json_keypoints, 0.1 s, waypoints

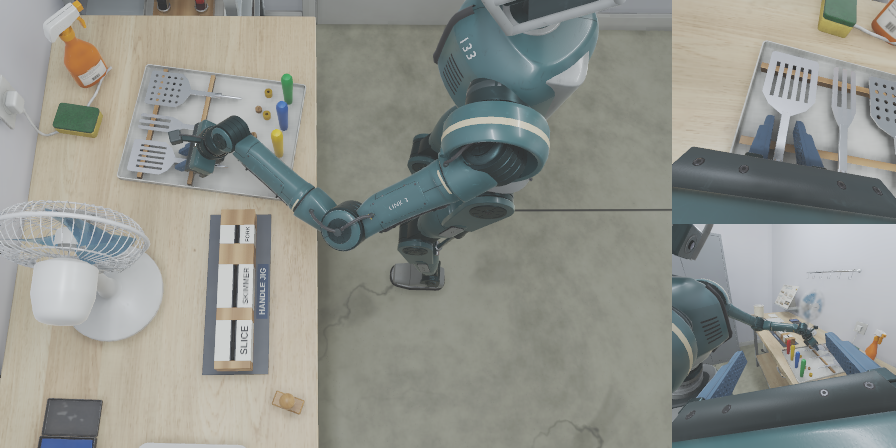R 275 -286 1282, 28 96 -7, 93 -25 27, 110. L 671 199 928, 63 3 -78, 4 -100 0, 28. Base. Camera 267 732 2235, 3 -32 -95, -99 -17 3
{"right": {"points": [242.2, -401.4, 1290.9, 214.7, -270.3, 1265.2, 335.8, -302.5, 1299.7]}, "left": {"points": [595.3, 196.2, 1021.8, 671.5, 175.3, 928.4, 669.7, 223.1, 928.5]}, "base": [0.0, 0.0, 0.000]}

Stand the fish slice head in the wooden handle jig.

{"right": {"points": [241.9, -401.4, 1291.3, 214.3, -270.2, 1265.6, 335.4, -302.4, 1300.1]}, "left": {"points": [594.7, 196.4, 1015.2, 672.3, 175.5, 922.9, 670.0, 223.3, 922.6]}, "base": [-0.4, -0.4, 0.000]}
